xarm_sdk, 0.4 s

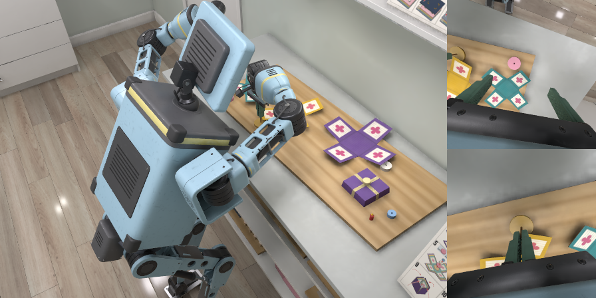R 493 107 73, 0 0 -100, -1 100 0, 4. L 476 361 214, 0 0 -100, 0 100 0, 110. Base. Camera -311 -1058 1267, 34 63 -70, 84 -54 -8
right.set_servo_cartesian([492.8, 106.6, 73.1, 179.9, 0.2, -179.4])
right.set_gripper_position(30)
left.set_servo_cartesian([475.6, 360.8, 213.5, -180.0, 0.0, 180.0])
left.set_gripper_position(850)
base.move(0.0, 0.0, 0.0)

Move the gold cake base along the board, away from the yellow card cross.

right.set_servo_cartesian([492.5, 104.2, 107.2, 179.9, 0.2, -179.3])
right.set_gripper_position(38)
left.set_servo_cartesian([478.3, 322.6, 190.5, -172.7, 4.0, 191.6])
left.set_gripper_position(839)
base.move(0.1, 0.1, 0.0)
